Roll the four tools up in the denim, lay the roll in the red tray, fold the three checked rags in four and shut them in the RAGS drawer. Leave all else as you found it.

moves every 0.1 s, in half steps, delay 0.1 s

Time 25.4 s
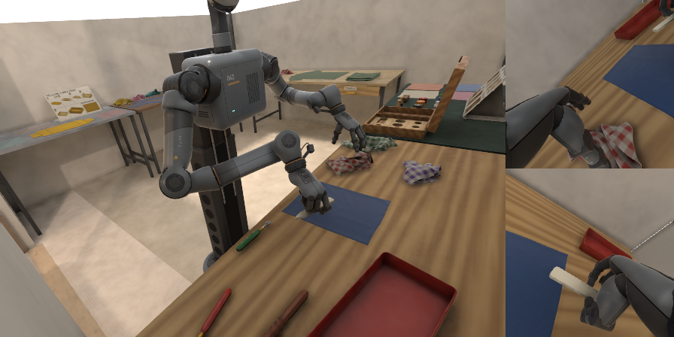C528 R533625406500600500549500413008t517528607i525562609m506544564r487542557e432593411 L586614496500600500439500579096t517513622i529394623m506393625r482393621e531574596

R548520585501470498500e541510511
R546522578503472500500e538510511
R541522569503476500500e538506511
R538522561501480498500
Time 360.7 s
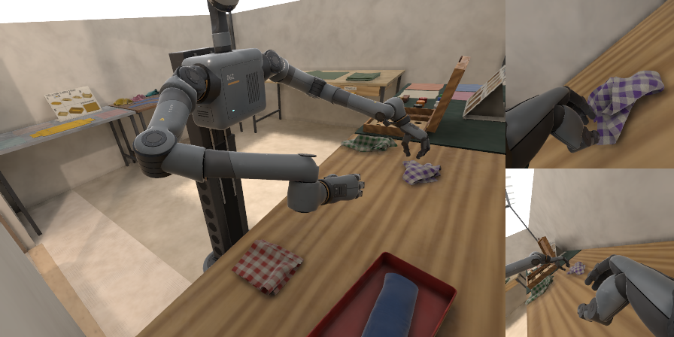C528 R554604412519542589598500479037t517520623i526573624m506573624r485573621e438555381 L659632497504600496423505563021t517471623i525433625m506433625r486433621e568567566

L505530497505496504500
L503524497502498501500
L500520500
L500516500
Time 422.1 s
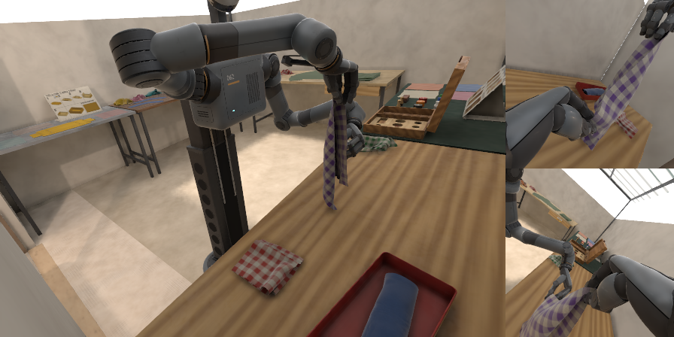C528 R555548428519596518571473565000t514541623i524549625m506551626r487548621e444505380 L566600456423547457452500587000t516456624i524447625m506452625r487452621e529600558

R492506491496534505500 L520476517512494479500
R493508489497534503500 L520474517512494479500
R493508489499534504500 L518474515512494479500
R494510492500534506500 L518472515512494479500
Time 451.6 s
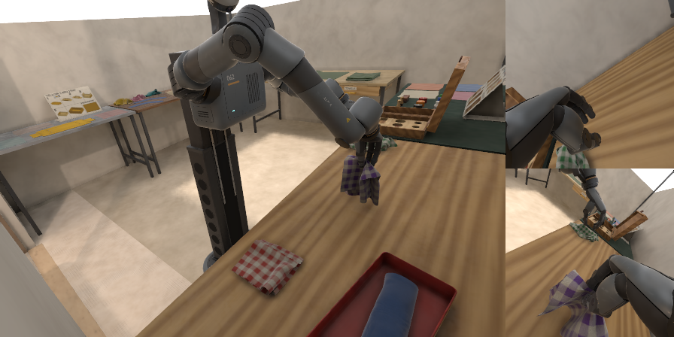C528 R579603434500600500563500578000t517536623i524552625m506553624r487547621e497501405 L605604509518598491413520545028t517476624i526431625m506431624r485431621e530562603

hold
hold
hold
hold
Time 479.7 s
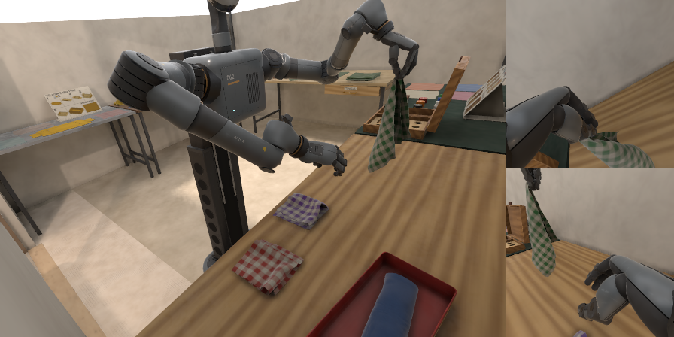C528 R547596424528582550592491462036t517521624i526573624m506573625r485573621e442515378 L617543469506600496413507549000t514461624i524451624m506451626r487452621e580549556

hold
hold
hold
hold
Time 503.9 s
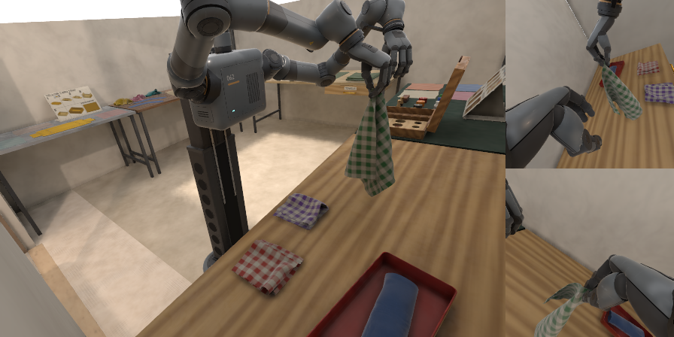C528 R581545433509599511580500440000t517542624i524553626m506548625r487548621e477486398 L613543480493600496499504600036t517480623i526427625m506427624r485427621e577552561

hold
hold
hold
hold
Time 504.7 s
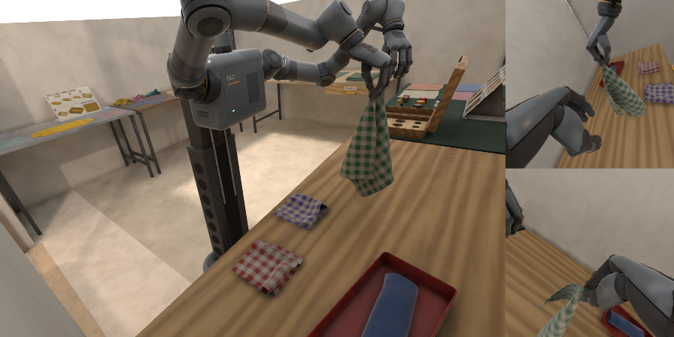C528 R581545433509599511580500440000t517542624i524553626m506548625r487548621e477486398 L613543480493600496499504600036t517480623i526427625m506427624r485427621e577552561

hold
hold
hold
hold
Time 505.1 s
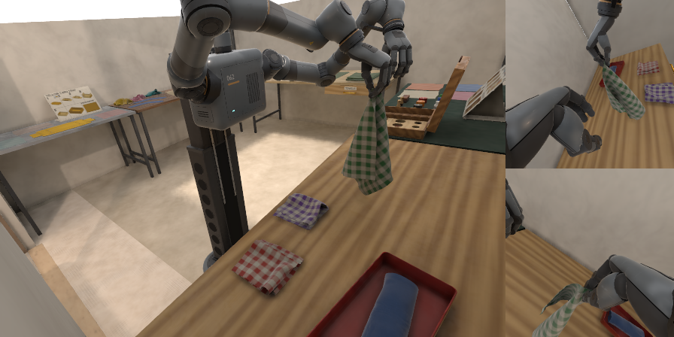C528 R581545433509599511580500440000t517542624i524553626m506548625r487548621e477486398 L613543480493600496499504600036t517480623i526427625m506427624r485427621e577552561

hold
hold
hold
hold
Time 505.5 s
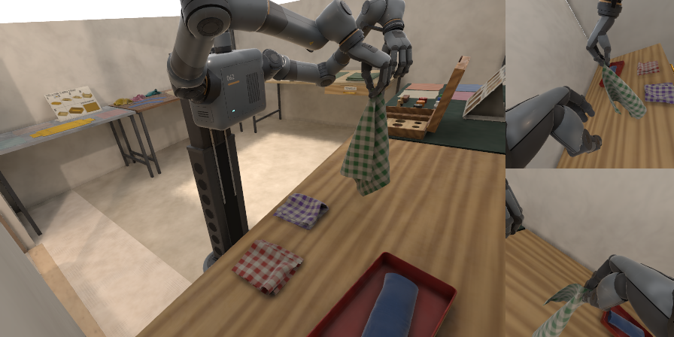C528 R581545433509599511580500440000t517542624i524553626m506548625r487548621e477486398 L613543480493600496499504600036t517480623i526427625m506427624r485427621e577552561

hold
hold
hold
hold
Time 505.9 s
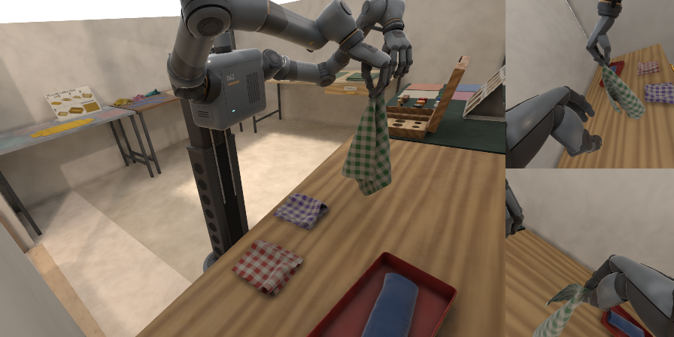C528 R581545433509599511580500440000t517542624i524553626m506548625r487548621e477486398 L613543480493600496499504600036t517480623i526427625m506427624r485427621e577552561

hold
hold
hold
hold
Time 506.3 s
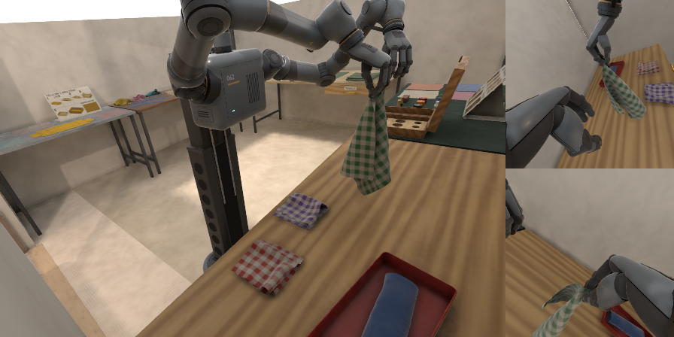C528 R581545433509599511580500440000t517542624i524553626m506548625r487548621e477486398 L613543480493600496499504600036t517480623i526427625m506427624r485427621e577552561

hold
hold
hold
hold
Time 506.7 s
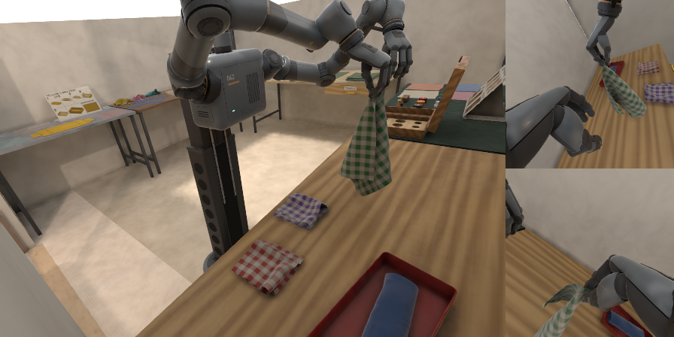C528 R581545433509599511580500440000t517542624i524553626m506548625r487548621e477486398 L613543480493600496499504600036t517480623i526427625m506427624r485427621e577552561

hold
hold
hold
hold
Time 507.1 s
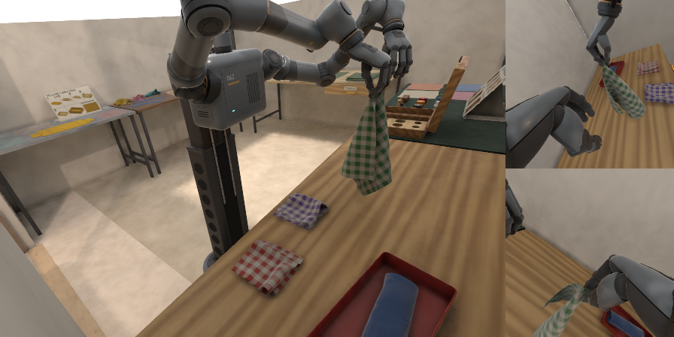C528 R581545433509599511580500440000t517542624i524553626m506548625r487548621e477486398 L613543480493600496499504600036t517480623i526427625m506427624r485427621e577552561

hold
hold
hold
hold
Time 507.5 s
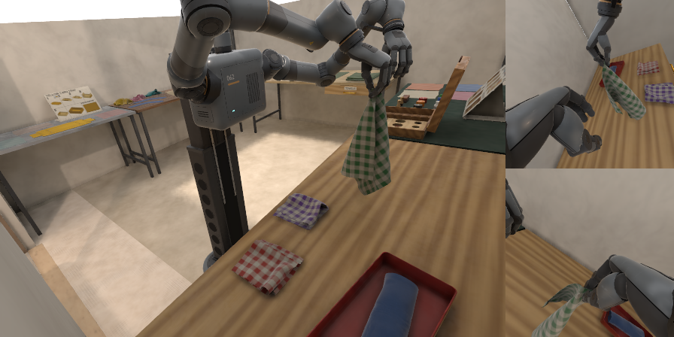C528 R581545433509599511580500440000t517542624i524553626m506548625r487548621e477486398 L613543480493600496499504600036t517480623i526427625m506427624r485427621e577552561

hold
hold
hold
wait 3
R500502500500504500500 L505510504500494506500
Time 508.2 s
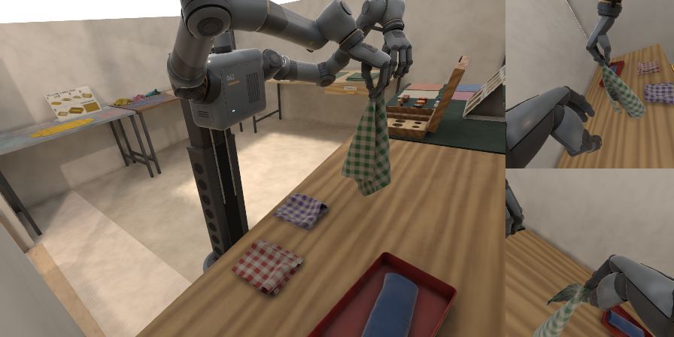C528 R581545433509599511580500440000t517542624i524553626m506548625r487548621e477486398 L613543480493600496499504600036t517480623i526427625m506427624r485427621e577552561

R501500498500506500500 L508520509501486511500
R503500500500508500500 L512532513499478517500
R503500500500510500500 L514540517498474521500
R501500498500510500500 L514546517499472523500
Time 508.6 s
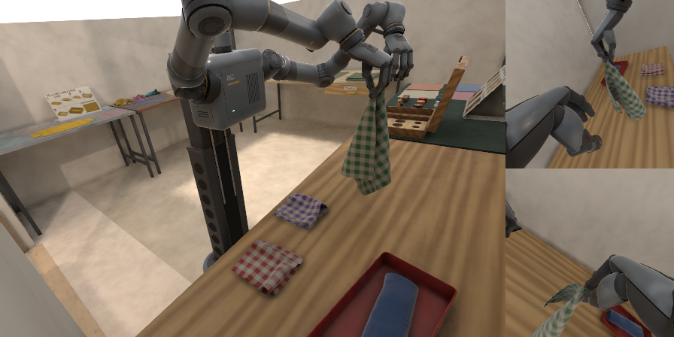C528 R581545433509599511577500437000t517542624i524553626m506548625r487548621e478486399 L614546482486599495489504599036t517480623i526427625m506427624r485427621e576554563

R503500497500510500500 L512546513496472523500
R503500497500510500500 L509544511495472522500
R501500498499510502500 L506544508493472523500
R500500500500510500500 L505546507493472523500
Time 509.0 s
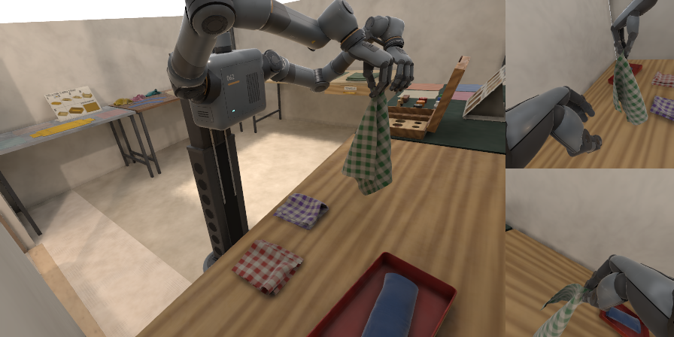C528 R582545432510599510572500431000t517542624i524553626m506548625r487548621e479485400 L616555485471595488468503595036t517480623i526427625m506427624r485427621e571560567

R500500500500508500500 L502548504492472522500
R501500498500508500500 L500546500490470521500
R501500498500508500500 L497548497488470521500
R501502498500508500500 L495548493486472520500
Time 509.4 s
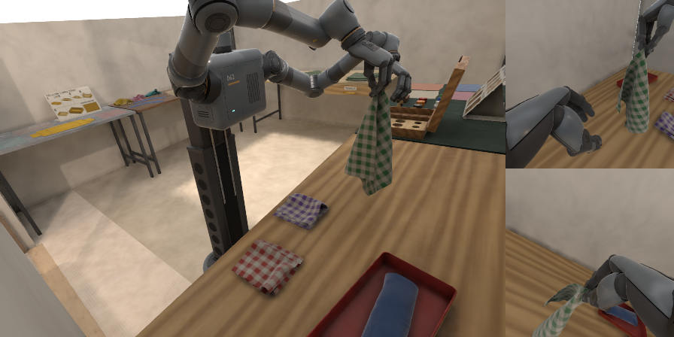C528 R582544432510599509568500426000t517542624i524553626m506548625r487548621e480485401 L616565485459587474448501585036t517480623i526427625m506427624r485427621e566567571

R500502500500508500500 L493550489486472520500
R500500500500508500500 L492550485486472520500
R500500500500508500500 L490550484485472518500
R500500500500508500500 L487548484483472517500
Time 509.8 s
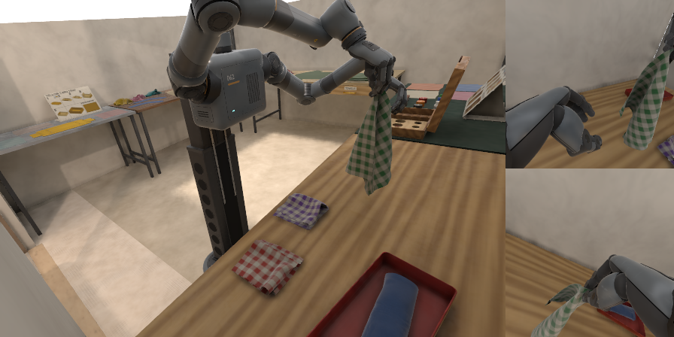C528 R582544432511599509563500422000t517542624i524553626m506548625r487548621e481485402 L615575482454577456431500572036t517480623i526427625m506427624r485427621e557576573

R500502500500506500500 L486548483481472516500
R500502500500506500500 L486548480480472514500
R500502497500506500500 L486548480481472513500
R500500497500506500500 L485546477481470510500
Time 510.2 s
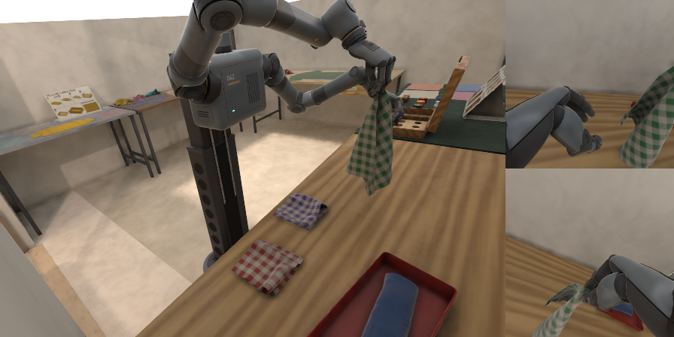C528 R583544432511599508559500419000t517542623i524553626m506548625r487548621e483484403 L613584478457564437417500556036t517480623i526427625m506427624r485427621e545586574

L482544472481470510500
R500502500500504500500 L477544468479470509500
R500502500500504500500 L476544467478470508500
R500502500500504500500 L474542462478470508500
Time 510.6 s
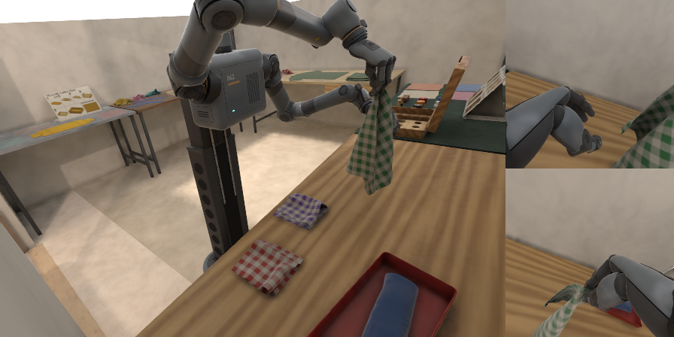C528 R583544432511599508556500417000t517542623i524553626m506548625r487548621e483484404 L609594472468551420407500536036t517480623i526427625m506427624r485427621e531595570

L474540460479472506500
R500502500500502500500 L477530465483476504500
L484522473487482502500
L492514485
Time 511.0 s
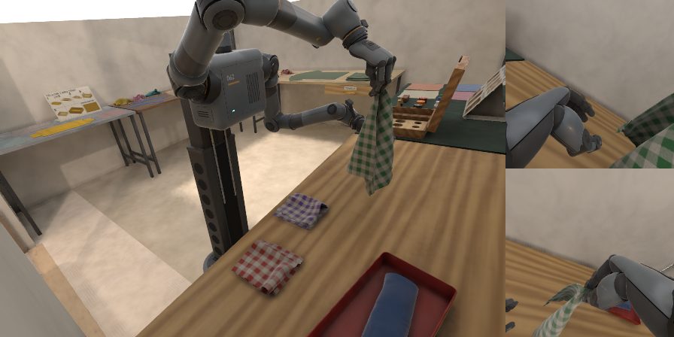C528 R583544432512599508555500416000t517542623i524553626m506548625r487548621e484484404 L605601463484537408401500517036t517480623i526427625m506427624r485427621e514602560

hold
hold
hold
hold
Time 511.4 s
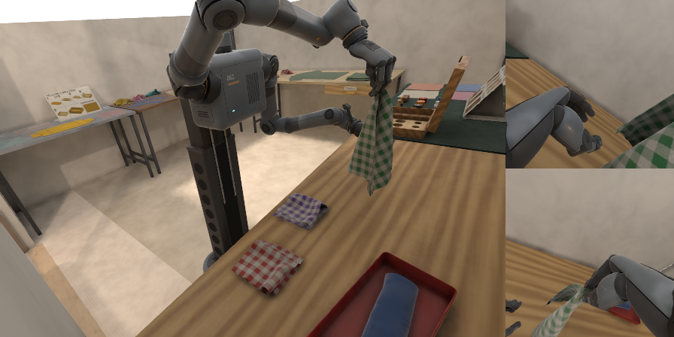C528 R583544432512599508554500416000t517542623i524553626m506548625r487548621e484484404 L604602461488534407401500513036t517480623i526427625m506427624r485427621e510603557

hold
hold
hold
hold
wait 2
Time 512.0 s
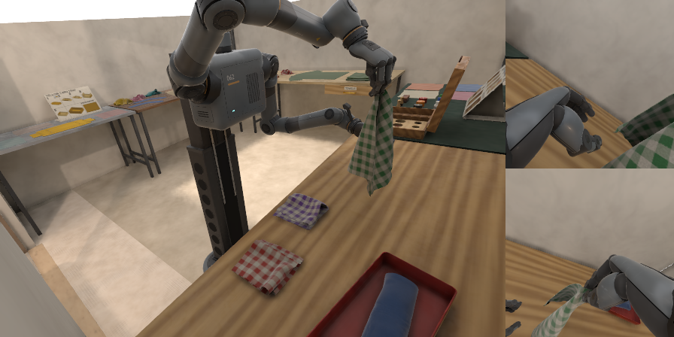C528 R583544432512599508554500416000t517542623i524553626m506548625r487548621e484484404 L604602461488534407401500513036t517480623i526427625m506427624r485427621e510603557

hold
hold
hold
hold
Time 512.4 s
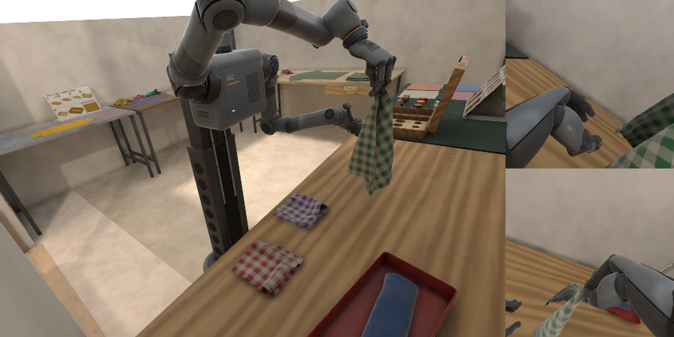C528 R583544432512599508554500416000t517542623i524553626m506548625r487548621e484484404 L604602461488534407401500513036t517480623i526427625m506427624r485427621e510603557

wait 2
L499498492498504499500
L500494482497510500500
L502490470496516502500
L501488462496520502500
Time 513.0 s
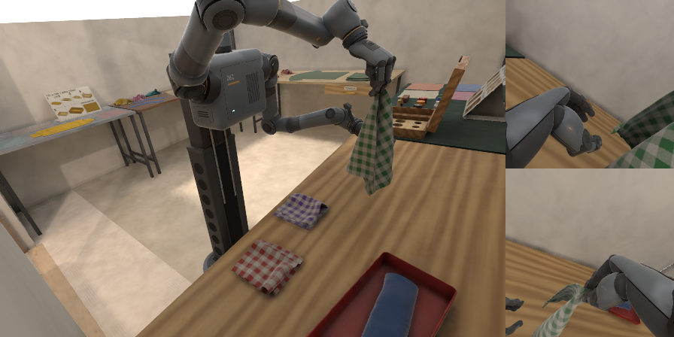C528 R583544432512599508554500416000t517542623i524553626m506548625r487548621e484484404 L604601460484533407401500516036t517480623i526427625m506427624r485427621e513603557

L499488460496520502500
L498490465497518500500
L496494468497514500500
L493498471497510500500
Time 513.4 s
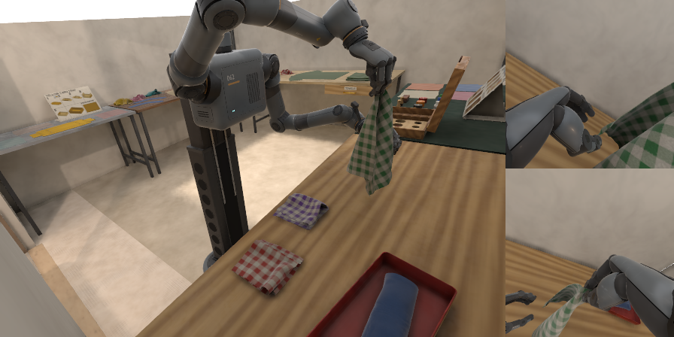C528 R583544432512599508554500416000t517542623i524553626m506548625r487548621e484484404 L603598451471530409405499530036t517480623i526427625m506427624r485427621e524601558

L492500472497508500500
L492502475497506500500
L491504477499506502500
L491508477
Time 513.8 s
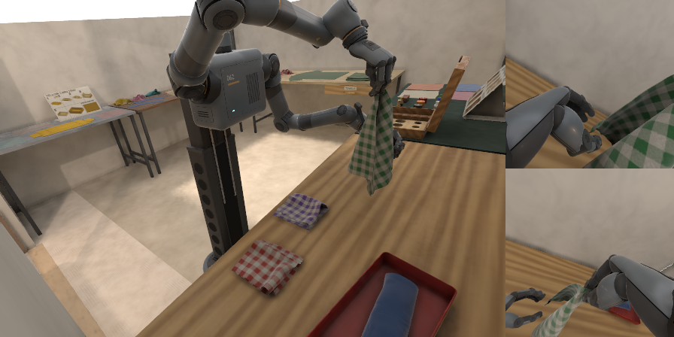C528 R583544432512599508554500416000t517542623i524553626m506548625r487548621e484484404 L602598445465528411407500537036t517480623i526427625m506427624r485427621e528601555

L491510479500502500500
L490510481498502499500
L492510485
L495510490
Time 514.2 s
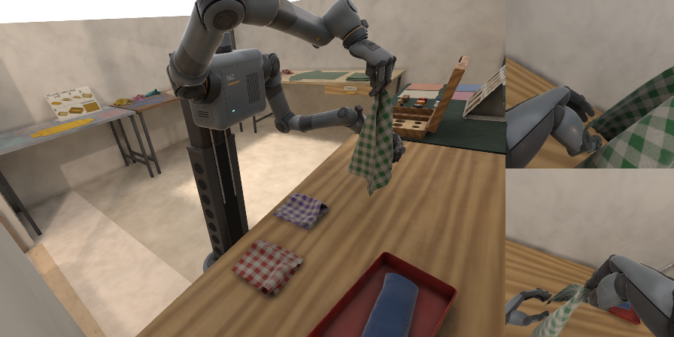C528 R583544432512599508554500416000t517542623i524553626m506548625r487548621e484484404 L600599441463528411408500539036t517480623i526427625m506427624r485427621e529601553

hold
L498504499
hold
hold
hold
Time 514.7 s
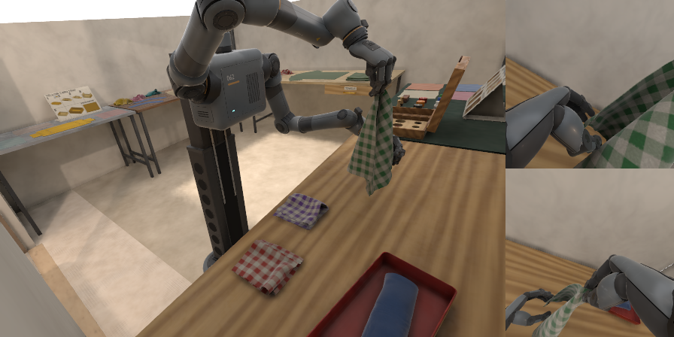C528 R583544432512599508554500416000t517542623i524553626m506548625r487548621e484484404 L599601439462528411408500539036t517480623i526427625m506427624r485427621e529602552

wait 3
Li500501500r500501500
L500502497t500495500i499506500m500504500r500505500
L499504492
L499506489i499506500m500504500r500505500
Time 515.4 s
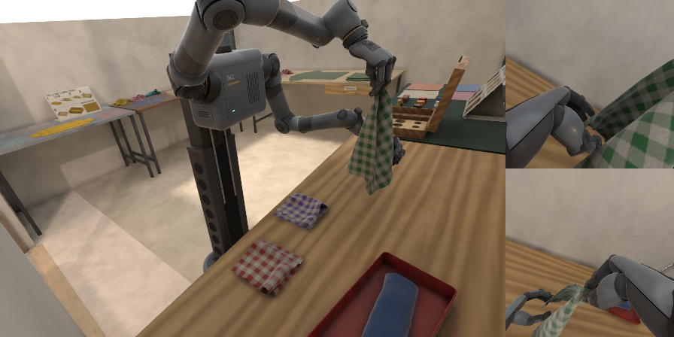C528 R583544432512599508554500416000t517542623i524553626m506548625r487548621e484484404 L599601439463528411408500539034t517479624i526428625m506428624r485428621e529602552

L501504490t500496500i499506499m500504500r500505500
L501502493t500496500i499506499m500504500r500505500
Lt500496500i500505500m500504500r500505500
Lt500496500i500504500m500504500r500506500
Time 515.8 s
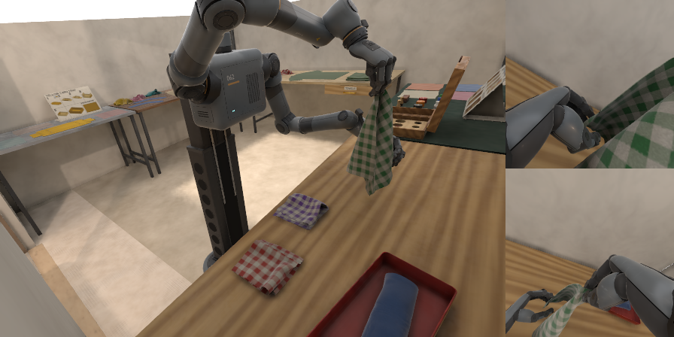C528 R583544432512599508554500416000t517542623i524553626m506548625r487548621e484484404 L599601437462527411408500539021t517473624i525437624m506434624r486435621e529602550

Lt500496500i500504500m500504500r500506500
Lt500496500i500505500m500504500r501506500
Lt500496500m500504500r501506500
Lt500495500i500504500m500504500r501506500
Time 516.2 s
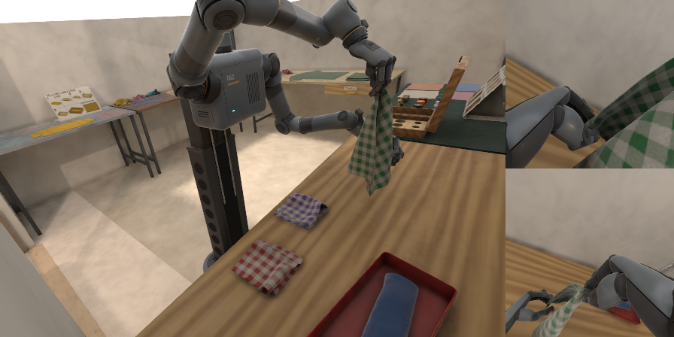C528 R583544432512599508554500416000t517542623i524553626m506548625r487548621e484484404 L599601437462528411408500539012t517468624i525442625m506439624r486442621e529602550

Lt500495500i500505500m500504500
Lt500495500i500505500m500504500r501506500
Lt500495500i500505500m500505500r500505500
Lt500495500i500505499m500505500
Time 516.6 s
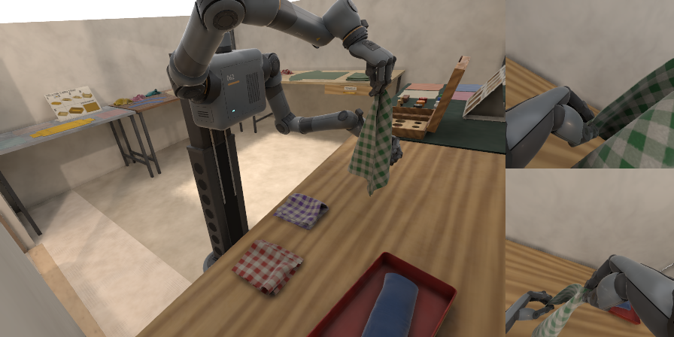C528 R583544432512599508554500416000t517542623i524553626m506548625r487548621e484484404 L599601437463528411408500539001t517463624i524447625m506444624r487449621e529602550

Lt500494500m500505500
Lt500492499m500505500
Lt500497499i500502499m500506500
Lt502486495i499509497m500504498
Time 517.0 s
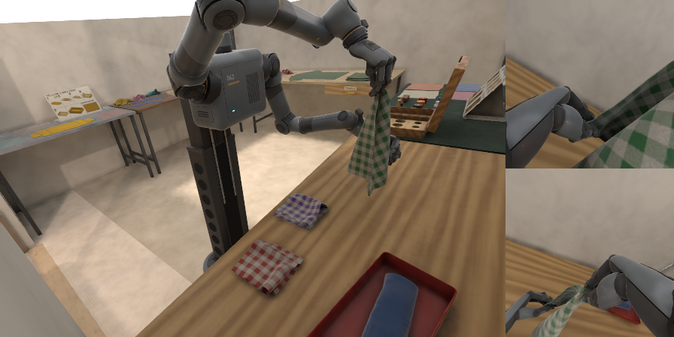C528 R583544432512599508554500416000t517542623i524553626m506548625r487548621e484484404 L599601437463528411408500539000t516462625i524448625m506448625r487452621e529602550

Lt503475491i499514495m500506496
Lt504468486i498518492m500508494
hold
Lm500509495
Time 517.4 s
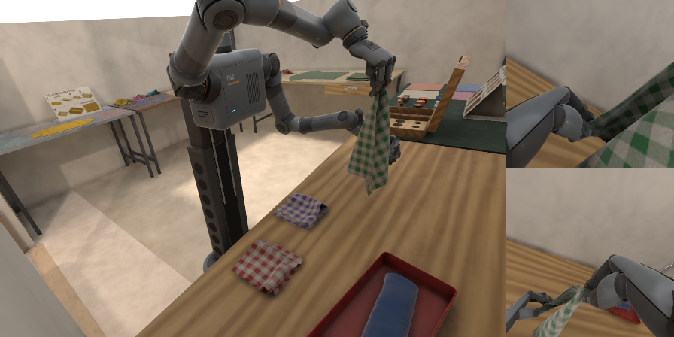C528 R583544432512599508554500416000t517542623i524553626m506548625r487548621e484484404 L599601437463528411408500539000t515460624i524448625m506448625r487452621e529602550

hold
hold
hold
hold
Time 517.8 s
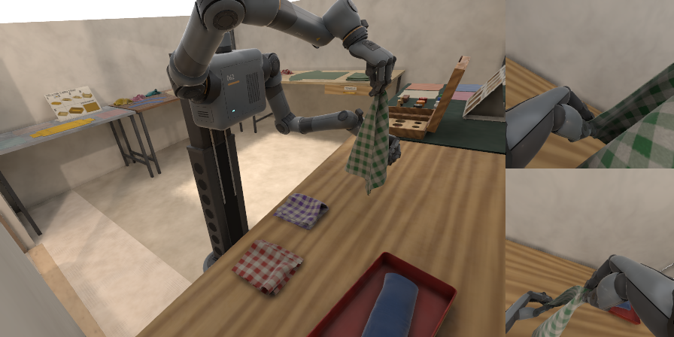C528 R583544432512599508554500416000t517542623i524553626m506548625r487548621e484484404 L599601437463528411408500539000t515459624i524448625m506448625r487452621e529602550

hold
hold
hold
hold
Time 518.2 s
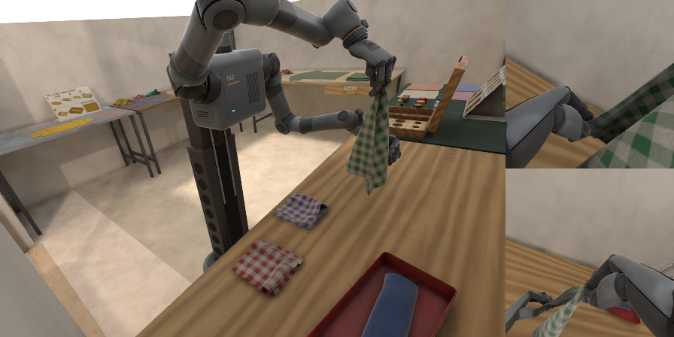C528 R583544432512599508554500416000t517542623i524553626m506548625r487548621e484484404 L599601437463528411408500539000t515459624i524448625m506448625r487452621e529602550

hold
hold
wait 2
R493502499500498500500 L504496514506504500500
R486504498500496500500 L508490531511508496500
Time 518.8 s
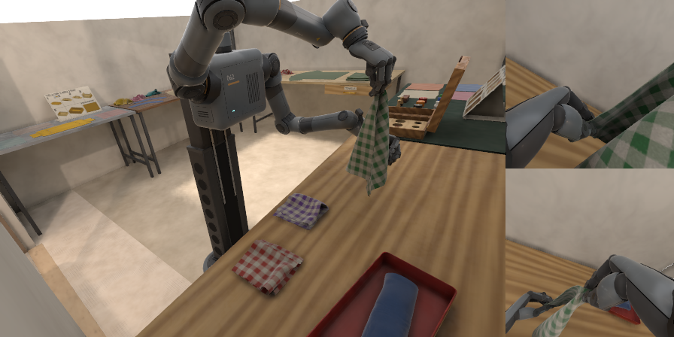C528 R583544432512599508554500416000t517542623i524553626m506548625r487548621e484484404 L599601437463528411408500539000t515459624i524448625m506448625r487452621e529602550

R480506499499492502500e481492492 L512480544518510491500
R476506498499490502500 L515476554522512490500
R474506499499490502500 L516472558523512488500
R476510498499490502500 L513472556524512487500
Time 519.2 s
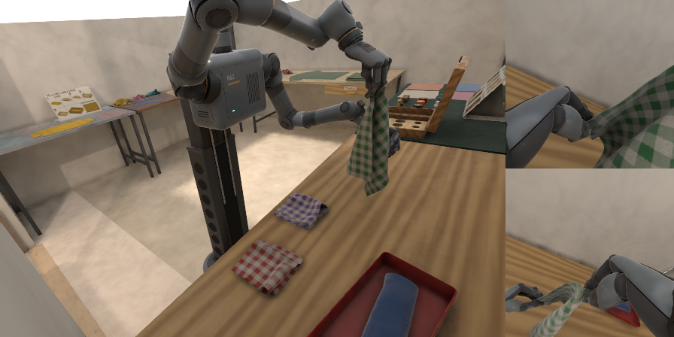C528 R579545431511599508559500419000t517542623i524553626m506548625r487548621e480483402 L601597446458540418411500545000t515459624i524448625m506448625r487452621e535598557

R480512499499490502500 L513470550526512485500
R482512500499490502500 L509470545524512487500
R483512501502492501500 L508472543523510485500
R485512503502492501500 L508472541524510484500
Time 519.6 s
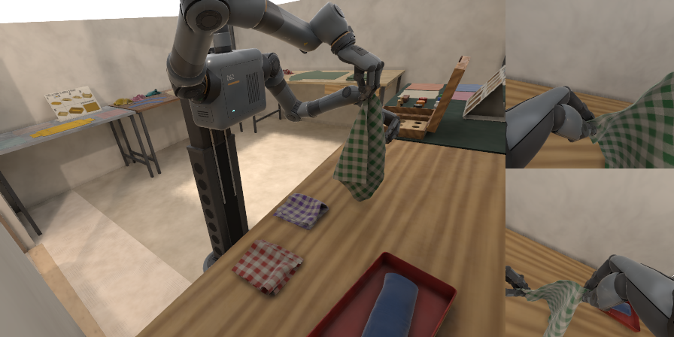C528 R574547431509599507565500424000t517542623i524553626m506548625r487548621e476484399 L604591458457558431415500553000t515459624i524448625m506448625r487452621e543591566

R487514502499492502500 L505470538524510484500
R487516502499492502500 L504470535524508484500
R487518502500492500500 L503470534524506484500
R487520502500492500500 L503470534525506482500
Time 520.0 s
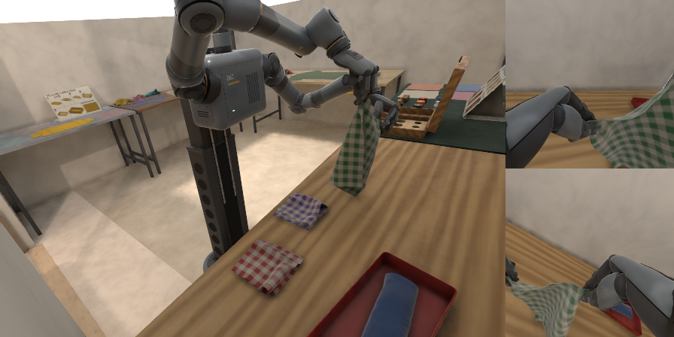C528 R571549432508599508569500428000t517542623i524553626m506548625r487548621e474485397 L605585467461574446419500558000t515458624i524448625m506448625r487452621e549584571

R489520504499492502500 L501468533524504481500
R490520505499494502500 L500466531523502482500
R491520508500494500500 L499466533523500482500
R491522511500492500500 L497464531523500482500
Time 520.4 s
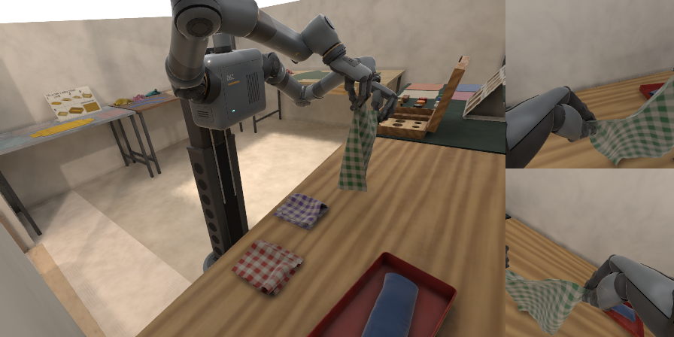C528 R569553432507599508573500432000t517542623i524553626m506548625r487548621e473486396 L606579473470586459420500560000t515458624i524448625m506448625r487452621e554577576

R494524510499492502500 L495462530525502482500
R495526512499492502500e506502502 L495462530525502482500
R496528515500492500500 L495462530524500484500
R496526515500494500500 L494462529523500482500
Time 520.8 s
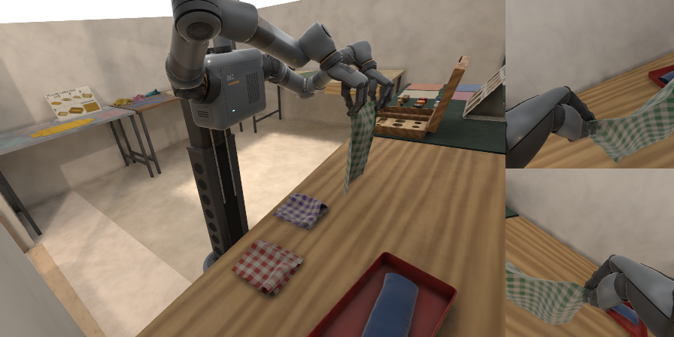C528 R567558435506600508577501436000t517542623i524553626m506548625r487548621e473487395 L606570482483596478420500561000t515458624i524448625m506448625r487452621e559568579

R497522510499496502500 L493468523520500486500
R498516509499496502500 L494476516513500490500
R499510504 L496488507507500495500
hold
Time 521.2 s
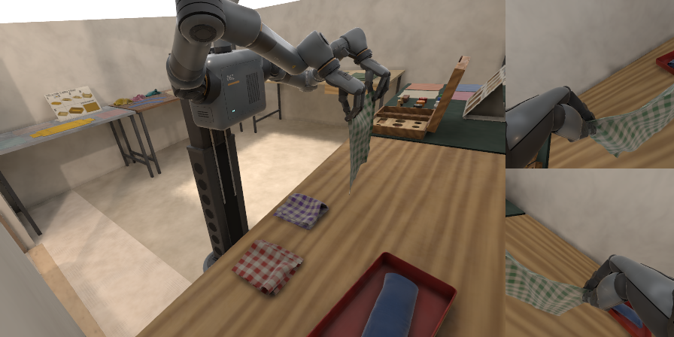C528 R567562437505600507579500439000t517542623i524553626m506548625r487548621e475489395 L605563487494599492420500560000t515458624i524448625m506448625r487452621e562561581

hold
hold
hold
hold
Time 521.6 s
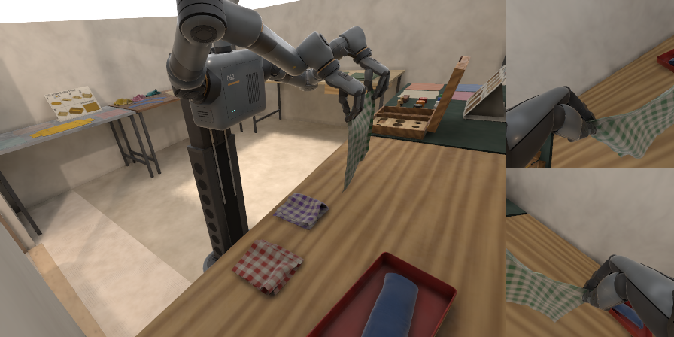C528 R567563438505600507580501439000t517542623i524553626m506548625r487548621e475489395 L605563488494600493420500560000t515458624i524448625m506448625r487452621e562560581

hold
hold
hold
hold
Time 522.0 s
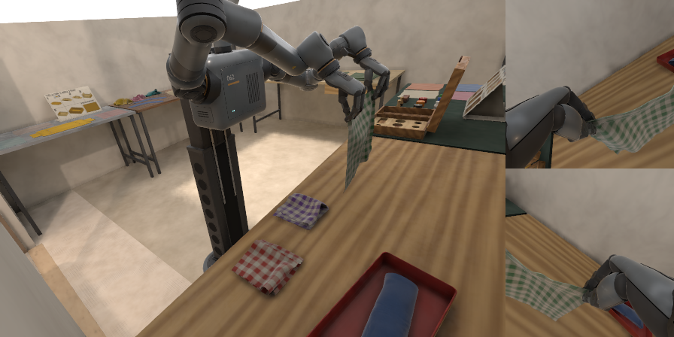C528 R567563438505600507579501439000t517542623i524553626m506548625r487548621e475489395 L605563488494600493420500560000t515458624i524448625m506448625r487452621e562560581

hold
hold
hold
hold
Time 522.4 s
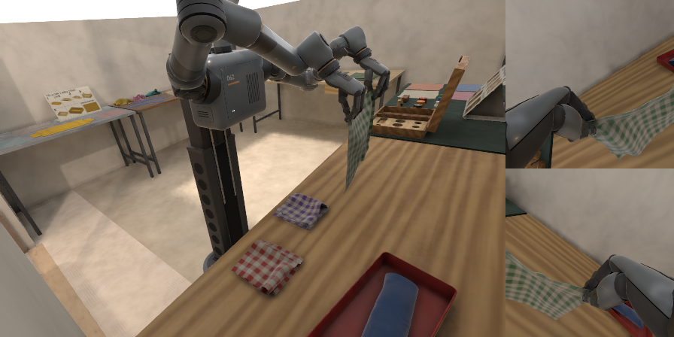C528 R567563438505600507579501439000t517542623i524553626m506548625r487548621e475489395 L605563488494600493420500560000t515458624i524448625m506448625r487452621e562560581

hold
hold
hold
hold
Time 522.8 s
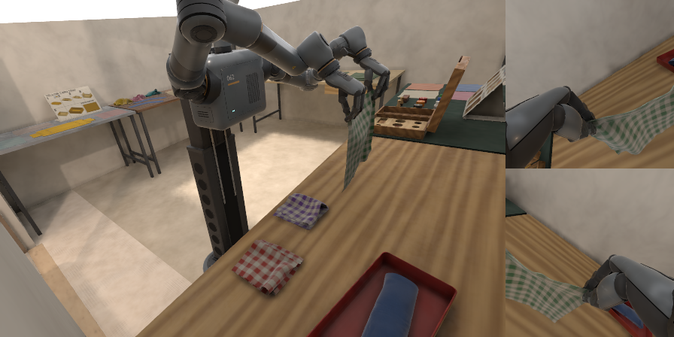C528 R567563438505600507579501439000t517542623i524553626m506548625r487548621e475489395 L605563488494600493420500560000t515458624i524448625m506448625r487452621e562560581

hold
hold
hold
hold
